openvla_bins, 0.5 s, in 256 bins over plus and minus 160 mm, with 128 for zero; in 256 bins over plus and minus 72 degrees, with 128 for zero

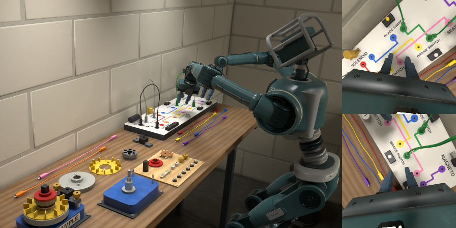R 188 -93 2102, -39 92 10, -67 -35 66, 32. L 62 -68 2004, -27 74 62, 96 17 22, 32. Base. Camera 1523, 6 -94 -34

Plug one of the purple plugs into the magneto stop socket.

152 129 109 152 130 105 83 133 147 57 95 141 135 82 128 128 128
